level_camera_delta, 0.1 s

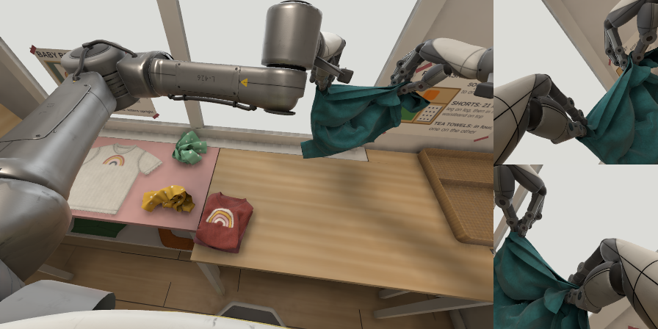R 345 281 449, -16 91 39, -35 -42 84, 0, tips 17 40 135, 26 55 136, 10 58 137, -11 52 132. L 179 281 464, 22 93 30, -54 37 -75, 0, tips 17 -45 135, 26 -55 136, 3 -51 134, -11 -50 131. Base. Head 9 52. Camera 1605, 0 79 62, 100 0 0

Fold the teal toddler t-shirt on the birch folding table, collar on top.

R501502500500500500499t507547474i492473486m495483491r500499499 L499500500500500500500t507454473i492527486m503510494r500498501 B500500500
